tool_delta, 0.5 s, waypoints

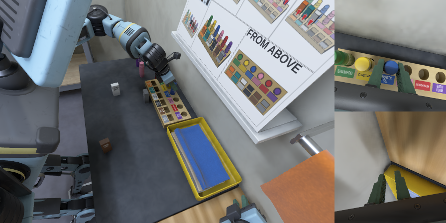R 281 574 128, 41 61 68, -66 71 -24, 20. L 81 561 633, 47 87 17, 35 0 -94, 26. Base. Camera 1440, 7 77 64, 100 -9 0

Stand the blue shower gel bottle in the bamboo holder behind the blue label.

R500500500 L500500501499499500515 B500500500
